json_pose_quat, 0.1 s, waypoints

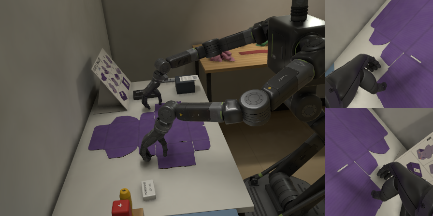R 655 -224 828, -16 -3 -99, 96 22 -16, 50, tips 15 14 125, 21 79 125, 4 79 126, -12 80 122, -27 82 109. L 647 245 829, -15 3 -99, -97 18 16, 50, tips 15 -14 124, 21 -79 125, 4 -79 126, -12 -80 122, -27 -82 109. Base. Camera 584 1241 1546, 2 -89 -45, -99 3 -10
{"right": {"position": [0.655, -0.224, 0.828], "rotation": [0.051, -0.623, -0.778, 0.062], "gripper": 0.050, "thumb": [0.015, 0.014, 0.125], "index": [0.021, 0.079, 0.125], "middle": [0.004, 0.079, 0.126], "ring": [-0.012, 0.080, 0.122], "little": [-0.027, 0.082, 0.109]}, "left": {"position": [0.647, 0.245, 0.829], "rotation": [0.051, 0.636, -0.768, -0.060], "gripper": 0.050, "thumb": [0.015, -0.014, 0.124], "index": [0.021, -0.079, 0.125], "middle": [0.004, -0.079, 0.126], "ring": [-0.012, -0.080, 0.122], "little": [-0.027, -0.082, 0.109]}, "base": [0.000, 0.000, 0.000]}

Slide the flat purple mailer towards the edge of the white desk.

{"right": {"position": [0.655, -0.224, 0.824], "rotation": [0.048, -0.619, -0.781, 0.062], "index": [0.021, 0.079, 0.126], "little": [-0.027, 0.081, 0.109]}, "left": {"position": [0.647, 0.245, 0.825], "rotation": [0.050, 0.636, -0.768, -0.059], "middle": [0.004, -0.079, 0.125], "little": [-0.027, -0.081, 0.109]}}
